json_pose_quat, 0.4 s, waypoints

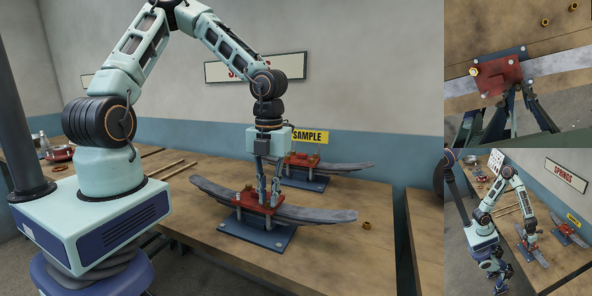R 277 -269 128, 0 1 -100, 1 -100 -1, 18. Base. Camera -233 -484 431, 79 54 -29, 55 -83 -6
{"arm": {"position": [0.277, -0.269, 0.128], "rotation": [0.003, -1.000, -0.005, 0.000], "gripper": 0.018}, "base": [0.000, 0.000, 0.000]}

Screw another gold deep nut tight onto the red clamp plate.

{"arm": {"position": [0.277, -0.269, 0.127], "rotation": [0.002, -0.904, 0.427, 0.000], "gripper": 0.000}}
